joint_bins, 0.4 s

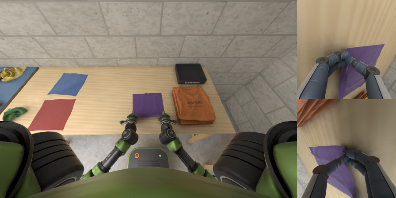R joints -39 -32 127 -60 -48 -113, 397 -112 26, 53 0 -85, -85 8 -53, 0, tips 0 -5 142, 12 7 144, -12 6 145. L joints -40 -32 127 -60 -50 -112, 395 112 26, 53 1 -85, 85 10 52, 0, tips 0 4 141, 12 -1 143, -12 -7 145. Torso joints 580. Base. Head 0 58. Camera 99 0 772, 53 0 -85, 0 -100 0

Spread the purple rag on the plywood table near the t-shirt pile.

128 128 132 136 124 120 0 128 120 133 128 135 131 128 134 131 127 127 132 133 124 123 0 128 144 137 128 115 134 128 114 135 128 128 128 128 128 128
